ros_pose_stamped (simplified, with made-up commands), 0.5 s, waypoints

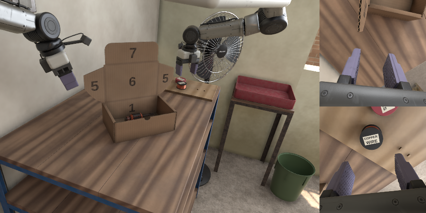R 375 -368 947, 1 0 -100, -25 -97 -1, 73. L 364 201 1024, -9 -33 -94, -96 28 0, 43. Base. Camera -322 477 1329, 63 -62 -47, -67 -74 8
right_pose: {position: {x: 0.3748, y: -0.3682, z: 0.9472}, orientation: {x: -0.992, y: 0.124, z: -0.002, w: 0.003}}
right_gripper: {position: 0.0726}
left_pose: {position: {x: 0.3639, y: 0.2013, z: 1.0244}, orientation: {x: 0.591, y: -0.788, z: 0.105, w: 0.138}}
left_gripper: {position: 0.0425}
base: {forward: 0.0000, left: 0.0000, turn_left: 0.000}

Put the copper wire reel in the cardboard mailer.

right_pose: {position: {x: 0.3989, y: -0.3744, z: 0.8720}, orientation: {x: -0.992, y: 0.124, z: -0.003, w: 0.003}}
left_pose: {position: {x: 0.3639, y: 0.2018, z: 1.0243}, orientation: {x: 0.591, y: -0.788, z: 0.105, w: 0.138}}
base: {forward: -0.0001, left: 0.0002, turn_left: 0.000}
